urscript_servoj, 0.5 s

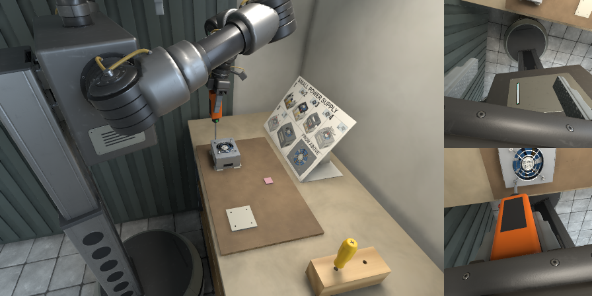R joints 107 0 -105 101 -67 23 26, 420 16 253, -17 4 -98, -24 -97 0, 42. L joints 169 14 -105 115 -46 69 -170, 270 59 593, 0 0 -100, -35 -94 0, 110. Torso joints 827. Base. Camera 1 -700 703, 42 66 -62, 85 -53 1
servoj([1.8718, -0.0048, -1.8362, 1.7618, -1.1718, 0.4035, 0.4590]) # right
rq_move(158) # right
servoj([2.9414, 0.2397, -1.8404, 2.0071, -0.8024, 1.2128, -2.9701]) # left
rq_move(0) # left
set_torso([0.827])
set_base([0.000, 0.000, 0.0000])

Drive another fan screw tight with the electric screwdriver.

servoj([1.8913, 0.0194, -1.8980, 1.6082, -1.1758, 0.4684, 0.3734]) # right
rq_move(186) # right
servoj([2.9440, 0.2407, -1.8396, 2.0061, -0.8031, 1.2159, -2.9704]) # left
set_torso([0.825])
set_base([0.000, 0.000, -0.0005])
